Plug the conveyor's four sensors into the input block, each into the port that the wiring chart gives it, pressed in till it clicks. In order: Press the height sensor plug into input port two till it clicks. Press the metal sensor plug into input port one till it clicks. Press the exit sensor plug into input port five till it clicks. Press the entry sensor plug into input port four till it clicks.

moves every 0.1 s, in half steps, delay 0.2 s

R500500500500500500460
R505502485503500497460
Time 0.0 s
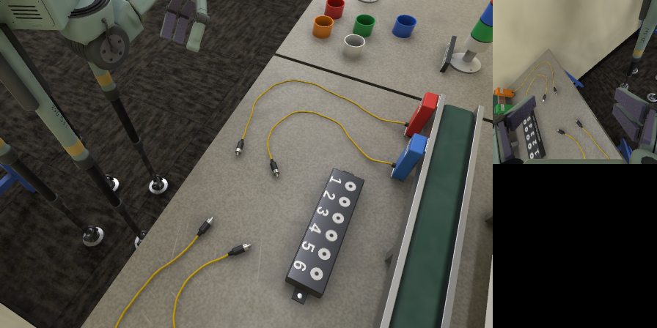C556 R468594379466574442455542579120e465596488

R511504459507500496460
R516508441510500493460
R518512434515498489460
R520516433516498488460e542466431
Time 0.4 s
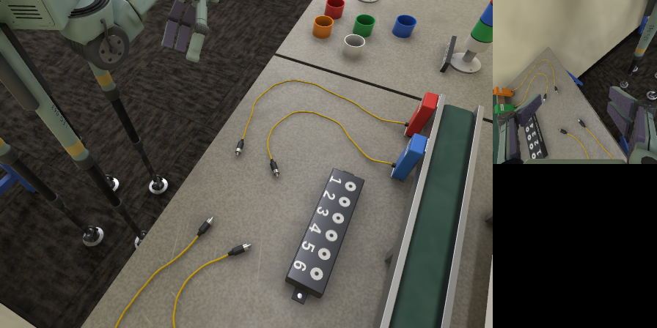C556 R470595371468577445456539581098e469590482

R518522431516498488460e557490420
R522526430516498488460e561504413
R521528429516498488461e556506407
R521532429516498488500e549508406
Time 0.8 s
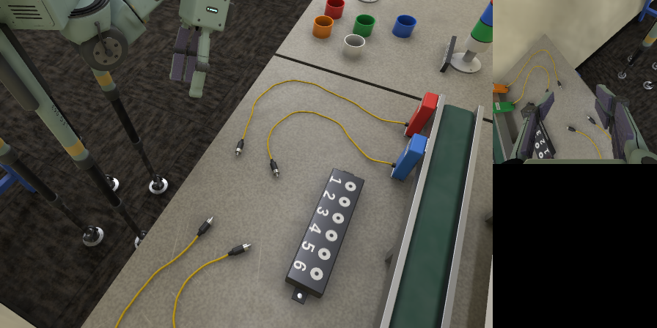C556 R475599356475586455459532585061e480586464

R521536426516498488500e536496409
R523538427516498488500e527492409
R521540429517498487500e525500409
R521542431516498485500e515496413
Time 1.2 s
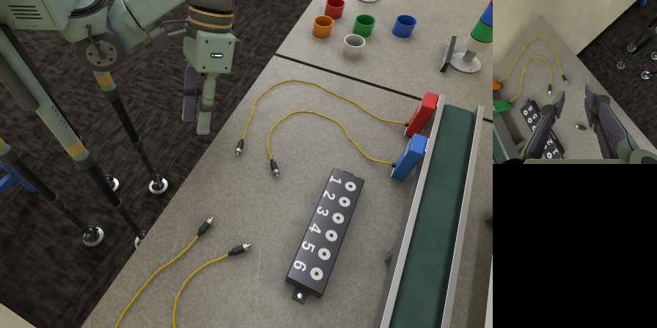C556 R479605343482592465460526588032e487586449

R520544433515498486500e509494415
R519542436515498486500e510510414
R518544437516498488500e508512411
R518548440516498488500
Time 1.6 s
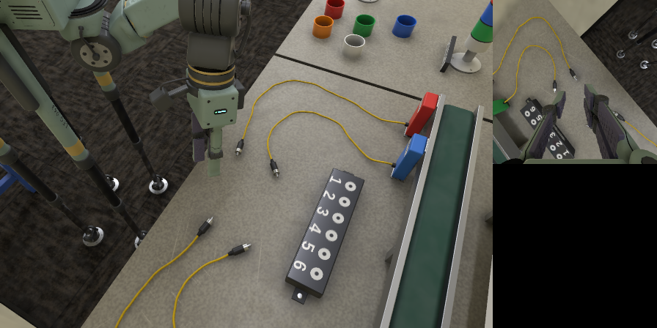C556 R484615326492597478462517591032e491586424

R518546443516498488500
R516544450516498488500
R514546454516498488500
R513544458515498486500
